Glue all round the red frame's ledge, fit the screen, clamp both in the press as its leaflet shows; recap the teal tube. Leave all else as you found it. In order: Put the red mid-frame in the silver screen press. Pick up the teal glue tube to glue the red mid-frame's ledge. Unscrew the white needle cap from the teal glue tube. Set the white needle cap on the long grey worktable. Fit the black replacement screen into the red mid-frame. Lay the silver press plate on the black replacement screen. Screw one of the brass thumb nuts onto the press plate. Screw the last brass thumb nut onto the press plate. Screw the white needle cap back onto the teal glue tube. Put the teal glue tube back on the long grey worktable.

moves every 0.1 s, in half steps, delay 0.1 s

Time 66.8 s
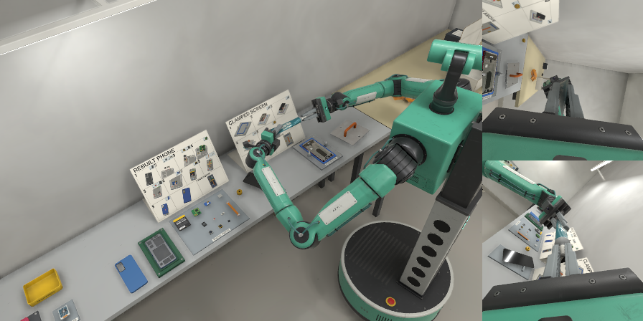C545 R543764574414498449479411540009e672778643 L518764560554500584501400500011e531790436

R503498498588502551500
R503498498588502554500
R503498498581502551500
R502498499552502531500
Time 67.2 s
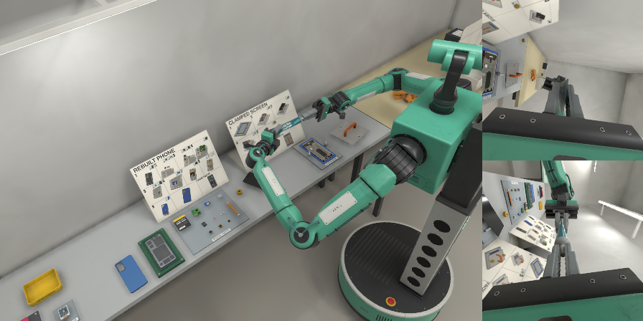C545 R543764574414498449512402483009e672772646 L518764560554500584501400500011e531790436

L504496500
hold
hold
R504498500
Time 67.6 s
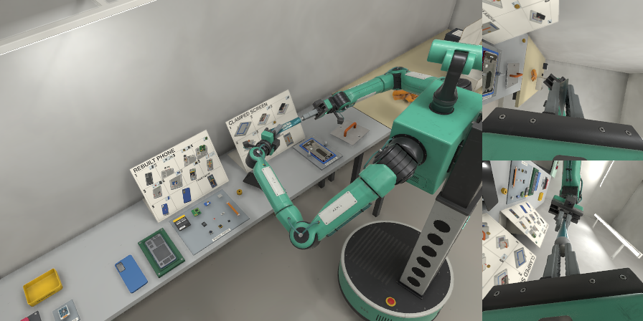C545 R543764574414498449529416454009e672771646 L518764560554501584501400500011e531790436

R508498502
R511498503
R512498505
R513498507
